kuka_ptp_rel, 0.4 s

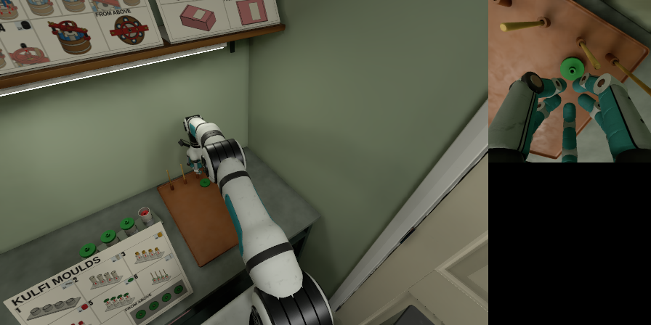R joints 12 72 42 0 66 106, 780 -151 117, 0 1 -100, -47 -88 -1, 24, tips 0 -20 146, 19 -6 146, 12 16 146, -12 17 146, -19 -6 146. Torso joints 781. Base. Camera 12 138 912, 59 -42 -69, -57 -82 0

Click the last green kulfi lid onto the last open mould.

PTP_REL {A1 0.36, A2 5.81, A3 -4.47, A4 0.01, A5 -1.34, A6 -0.37}
GRIP(24.5)
